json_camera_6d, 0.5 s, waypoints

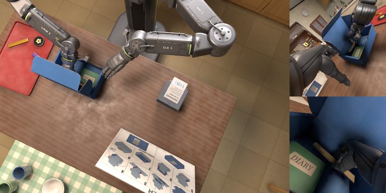R -373 -84 1024, -9 31 95, -39 86 -32, 10, tips 12 24 105, 19 47 105, 1 46 105, -9 36 47, -18 35 43. L -140 -130 895, -18 23 96, 83 -48 27, 81, tips 13 11 103, 18 -88 104, 4 -89 105, -10 -90 102, -24 -87 86. Base. Camera 1047, 1 -13 -99
{"right": {"position": [-0.373, -0.084, 1.024], "rotation": [0.917, 0.396, -0.045, -0.389, 0.863, -0.323], "gripper": 0.010, "thumb": [0.012, 0.024, 0.105], "index": [0.019, 0.047, 0.105], "middle": [0.001, 0.046, 0.105], "ring": [-0.009, 0.036, 0.047], "little": [-0.018, 0.035, 0.043]}, "left": {"position": [-0.140, -0.130, 0.895], "rotation": [-0.522, -0.846, 0.106, 0.834, -0.480, 0.273], "gripper": 0.081, "thumb": [0.013, 0.011, 0.103], "index": [0.018, -0.088, 0.104], "middle": [0.004, -0.089, 0.105], "ring": [-0.010, -0.090, 0.102], "little": [-0.024, -0.087, 0.086]}, "base": [0.000, 0.000, 0.000]}

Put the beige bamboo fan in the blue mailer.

{"right": {"position": [-0.376, -0.079, 1.049], "rotation": [0.917, 0.396, -0.044, -0.387, 0.859, -0.336], "gripper": 0.000, "thumb": [0.011, 0.024, 0.105], "index": [0.019, 0.047, 0.105], "middle": [0.001, 0.047, 0.105], "ring": [-0.009, 0.036, 0.047], "little": [-0.018, 0.035, 0.042]}, "left": {"position": [-0.140, -0.131, 0.895], "rotation": [-0.521, -0.847, 0.106, 0.834, -0.479, 0.274], "gripper": 0.081, "thumb": [0.013, 0.010, 0.104], "index": [0.018, -0.090, 0.104], "middle": [0.004, -0.089, 0.106], "ring": [-0.010, -0.090, 0.102], "little": [-0.024, -0.087, 0.086]}, "base": [0.000, 0.000, 0.000]}
